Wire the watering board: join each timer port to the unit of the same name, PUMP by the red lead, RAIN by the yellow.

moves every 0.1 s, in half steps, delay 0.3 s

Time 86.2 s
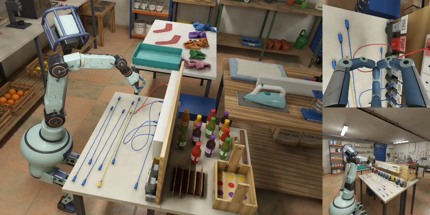C537 R485748623553583516570468436005t500489631i509505631m491505631e373690579

R595560470509474490500t500492502i508505502m492505503
R584558477509476490500t500490501i510506501m491506501
R567554484509482490500t500491500
R542544492506490493500m495503500
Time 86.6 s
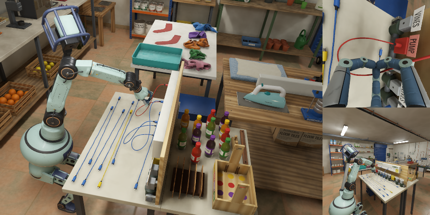C537 R499766615548582531582470452002t500490631i508504631m492504631e389695582

R521534498
R508518502
hold
hold
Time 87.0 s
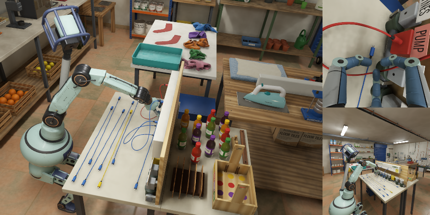C537 R516779610547577544587468463024t500480632i517510633m483510632e405704580

hold
hold
R507512511500498500500
R517526520
R519536520
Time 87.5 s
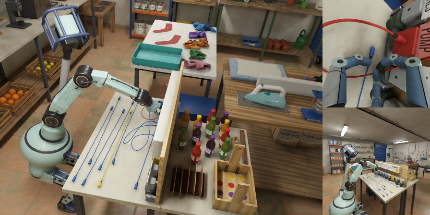C537 R517781610547576544587468463026t500479632i518510633m482511633e406705580

R514538515
R507532506
R501528502500498500500
R496518501500492500500i499500500
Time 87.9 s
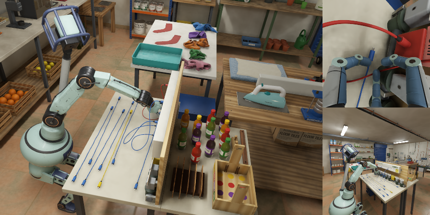C537 R520786614546577544588468464026t500479632i518510633m482511632e410707581

R493508502500488500500m496499502
R491508502499484502500m495499503
R491508502499484502500m494499503
R491508502500484500500t500498501
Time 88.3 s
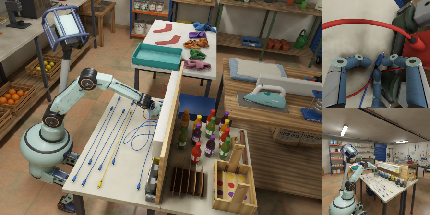C537 R520791615546576546588467466024t500480632i519510633m486511631e412709582

R491508502500482500500t500498502m493498504
R493508502499482502500t500497502
R493508502499482502500m493498503
R491508502500482500500t500497502
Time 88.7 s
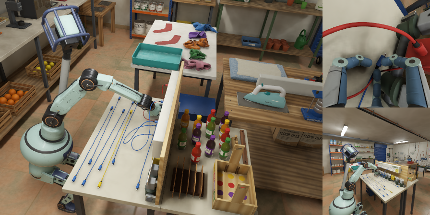C537 R518791615540576550591467477023t500481631i518510633m485511631e413710581

R491508502502484501500t500497502
R491510503502484501500
R491510503500486500500m494497502
R493510502499492502500t500497501m494496502
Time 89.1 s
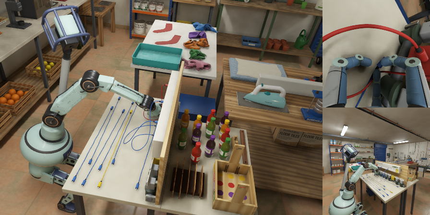C537 R517791616534577554594467488024t500480632i518510633m483511632e415712580

hold
R498510501502498501500
Rm494495502
hold
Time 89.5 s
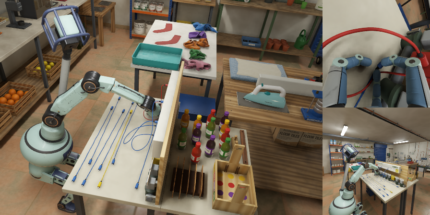C537 R515791616528577558594467498025t500480633i518510633m482512633e417713580

Rt500497501
Rm494495502
hold
Rm494494502
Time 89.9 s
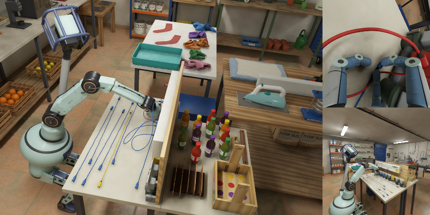C537 R515791616528576558594467498025t500480633i518510633m482512633e417713580

hold
hold
Rm494495502
hold
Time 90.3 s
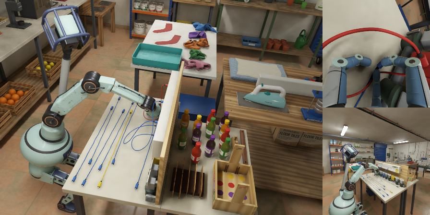C537 R515791616528576558594467498025t500479633i518510633m482511633e417713580

Rt500502501i497498500m499495502
Rt500505501i496497500m503497501
Rt500505500i496497500m504497500
Rt500505500i495497500m504497500
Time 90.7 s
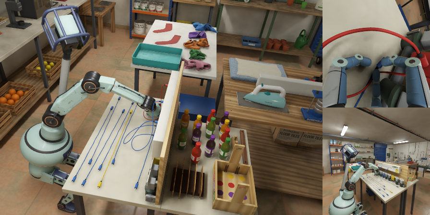C537 R515791616528577558594467498025t500479633i518510633m482510632e417713580

Rt500504500i495498500m504497501
Rt500504500i495498500
Rt500504500i495497500m503497501
Rt500504500i495497500m503497501
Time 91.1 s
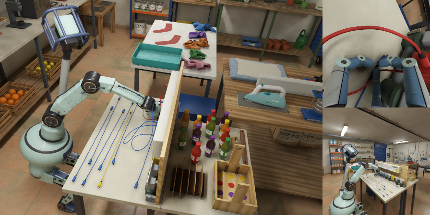C537 R515791616527577558595468498013t500485633i513507633m488508632e417713580

Rt500504500i496497500m503497500
Rt500505500i495497500m503497500
Rt500505500i495497500m504497500
Rt500505500i495497499m504497500
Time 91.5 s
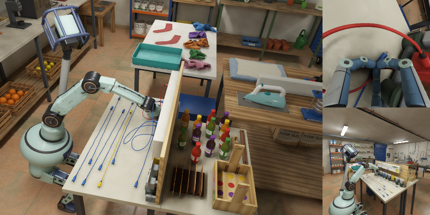C537 R515791616527576558595467498003t500490632i508504633m492505632e417713580

Rt500506499i494497499m504496500
R499496502t500507498m505496499
R499486502t500504497i494497496m504496497
R493474504t500510492i487493489m511492490
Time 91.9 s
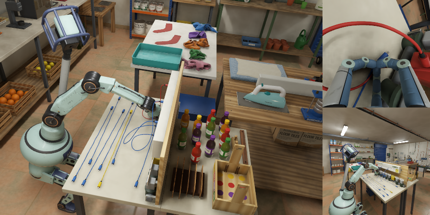C537 R515791616528576558594467498000t500492634i506503635m494505634e417713579

R484464504t500516487i480488481m519488482
R483458501t500520482i475486473m524485474
R487456500i475486474m523486476
R493470502t500519484
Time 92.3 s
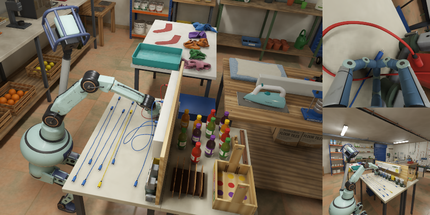C537 R514787616528576558594467498000t500494635i506503635m495504635e415712580

R498488501t500519484
hold
hold
hold
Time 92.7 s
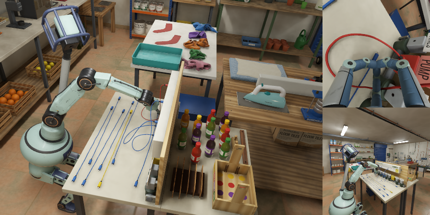C537 R511780617528576558594467498000t500495634i505503635m495504634e411708580

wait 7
Rt500514487i480489480m518488481
Rt500501494i494497490m505496491
Rt500488498i509505497m491504498
Rt500485499i512508498m487507499
Ri511507501
hold
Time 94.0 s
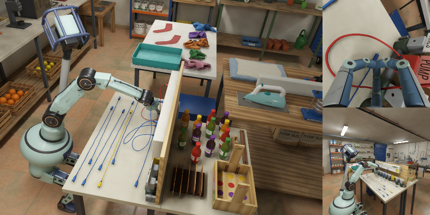C537 R511780617527576558595467498000t500494634i506503635m495504634e411708580

Rt500498500
hold
R502504492
R504508480
